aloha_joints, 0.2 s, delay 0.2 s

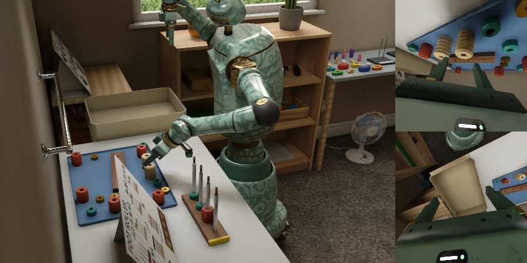R joints 143 31 -82 110 -93 129 -140, 351 -101 411, 1 0 -100, -1 100 0, 110. L joints 99 93 -107 121 88 -35 9, 479 376 92, 58 -34 -74, 49 87 -1, 58. Torso joints 233. Base. Camera 522 1743 933, -14 -87 -47, -99 16 1
[1.720, 1.629, -1.868, 2.115, 1.542, -0.602, 0.149, 0.53, 2.500, 0.535, -1.438, 1.915, -1.627, 2.247, -2.448, 1.00, 0.233, 0.000, 0.000, 0.000]

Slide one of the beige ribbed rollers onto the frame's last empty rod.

[1.714, 1.625, -1.874, 2.108, 1.531, -0.588, 0.148, 0.53, 2.499, 0.535, -1.439, 1.915, -1.627, 2.246, -2.448, 1.00, 0.233, 0.000, 0.000, 0.000]
